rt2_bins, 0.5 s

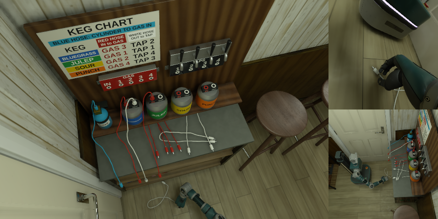R 459 -107 76, 9 -3 -100, -85 52 -10, 15, tips 15 32 124, 24 62 126, 6 62 125, -10 40 66, -21 39 60. Base. Camera 400 55 2057, 41 -9 -91, -22 -98 0

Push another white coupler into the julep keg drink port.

0 128 127 121 116 157 174 215 128 128 128 128 128 128 128 128 128 128 128 128 128 128 128 128 128 128
